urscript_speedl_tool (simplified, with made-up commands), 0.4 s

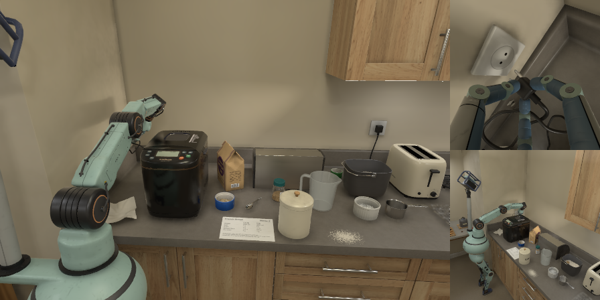R -500 484 1410, -62 78 13, 78 62 0, 22, tips 0 -17 146, 18 6 145, -18 10 146. Base. Camera 699, 0 37 93, 100 1 0

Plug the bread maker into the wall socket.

speedl(in_tool([0.016, -0.004, 0.018, 0.01, 0.02, 0.02]), a=5)
rq_move(242)
set_thumb([0.000, 0.000, 0.000])
set_index([0.000, 0.000, 0.000])
set_middle([0.000, 0.000, 0.000])
set_base([0.000, 0.000, 0.000])
